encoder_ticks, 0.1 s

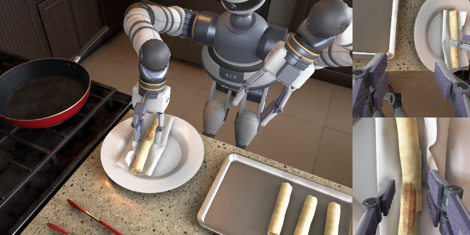R joints 142 8 74 55 111 92 34, 551 -76 961, 18 -4 -98, 16 -98 7, 41. L joints 155 35 83 66 -54 -94 48, 493 167 1113, 26 -39 -89, 11 -90 42, 60. Torso joints 376. Camera 1048 256 1606, -64 -32 -70, -45 89 0
3661,2142,2892,2670,3310,3093,2434,41,3817,2450,2992,2796,1428,982,2589,60,376

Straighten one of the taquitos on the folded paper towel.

3649,2150,2887,2690,3301,3073,2442,21,3817,2451,2992,2796,1429,982,2588,60,376
